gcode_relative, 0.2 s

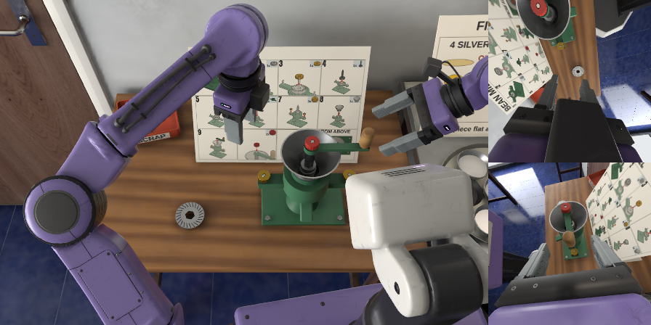R 426 -166 295, 13 75 -65, 99 -17 0, 80. L 446 105 347, 0 0 -100, -82 58 0, 44. Base. Camera -34 160 979, 54 -6 -84, -16 -99 -3

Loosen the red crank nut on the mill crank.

T2 G91 G1 X0.0 Y-24.7 Z-6.6 A0.2 B0.0 C-22.4 S44.3
